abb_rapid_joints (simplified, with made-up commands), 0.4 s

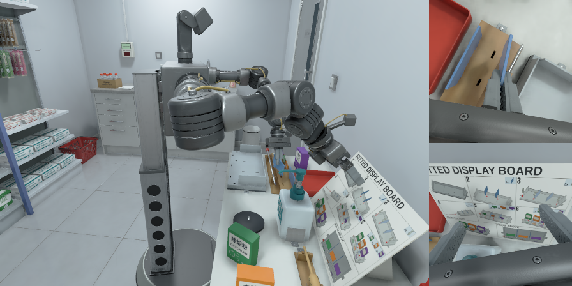R joints 65 97 -57 122 -55 -12 -67, 473 -550 290, 70 0 -72, 0 -100 0, 110. L joints 92 -2 -115 89 -40 2 -86, 477 -118 92, -1 -43 -91, -100 -2 2, 3. Torso joints 789. Base. Camera 32 -1086 607, 13 92 -38, 99 -13 1
T_ROB_R: MoveAbsJ [65.2,97.0,-57.0,121.8,-55.5,-11.8,-66.8], v10, fine, tool0;
T_ROB_R: g_MoveTo 110.0;
T_ROB_L: MoveAbsJ [91.7,-2.5,-114.7,88.6,-40.1,2.2,-86.3], v10, fine, tool0;
T_ROB_L: g_MoveTo 3.2;
Set_torso [789.4];
Set_base [0.0,0.0,0.0];

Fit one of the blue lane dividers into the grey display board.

T_ROB_R: MoveAbsJ [65.3,97.0,-56.9,121.8,-55.6,-11.9,-66.7], v10, fine, tool0;
T_ROB_L: MoveAbsJ [93.3,2.3,-112.6,102.4,-46.6,-10.2,-65.7], v150, fine, tool0;
T_ROB_L: g_MoveTo 0.0;
